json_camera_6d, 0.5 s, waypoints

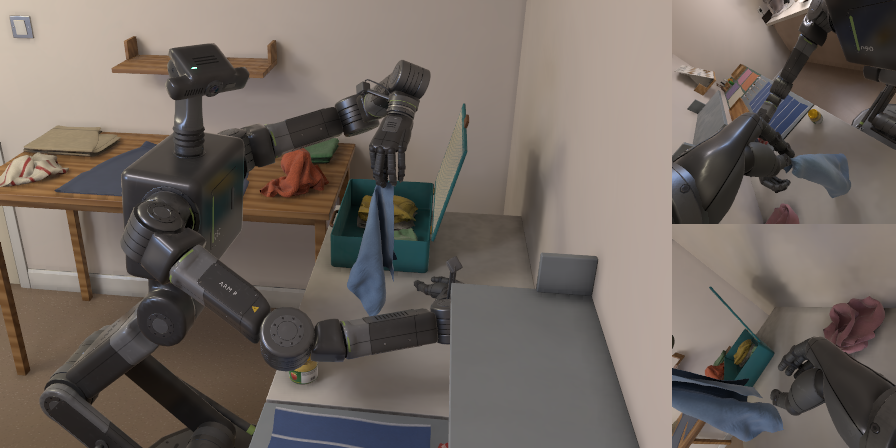R 196 128 1548, -53 -18 83, 84 -2 54, 30, tips 15 24 124, 21 69 125, 4 69 125, -13 70 122, -27 71 109. L 98 -95 1548, 0 91 41, 43 -37 82, 0, tips 12 -43 124, 22 -48 125, 9 -54 127, -13 -47 121, -28 -49 109. Base. Camera 951, 0 -90 -44
{"right": {"position": [0.196, 0.128, 1.548], "rotation": [0.078, -0.984, -0.163, 0.843, -0.023, 0.537], "gripper": 0.030, "thumb": [0.015, 0.024, 0.124], "index": [0.021, 0.069, 0.125], "middle": [0.004, 0.069, 0.125], "ring": [-0.013, 0.070, 0.122], "little": [-0.027, 0.071, 0.109]}, "left": {"position": [0.098, -0.095, 1.548], "rotation": [-0.901, -0.183, 0.392, 0.433, -0.371, 0.821], "gripper": 0.000, "thumb": [0.012, -0.043, 0.124], "index": [0.022, -0.048, 0.125], "middle": [0.009, -0.054, 0.127], "ring": [-0.013, -0.047, 0.121], "little": [-0.028, -0.049, 0.109]}, "base": [0.000, 0.000, 0.000]}

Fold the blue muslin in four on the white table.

{"right": {"position": [0.207, 0.107, 1.580], "rotation": [0.086, -0.985, -0.153, 0.778, -0.029, 0.628], "gripper": 0.030, "thumb": [0.015, 0.025, 0.124], "index": [0.021, 0.069, 0.125], "middle": [0.004, 0.070, 0.125], "ring": [-0.013, 0.069, 0.121], "little": [-0.027, 0.071, 0.109]}, "left": {"position": [0.087, -0.096, 1.549], "rotation": [-0.728, -0.299, 0.617, 0.685, -0.320, 0.654], "gripper": 0.000, "thumb": [0.021, -0.083, 0.101], "index": [0.018, -0.026, 0.114], "middle": [0.005, -0.038, 0.119], "ring": [-0.013, -0.047, 0.121], "little": [-0.028, -0.049, 0.109]}, "base": [0.000, 0.000, 0.000]}
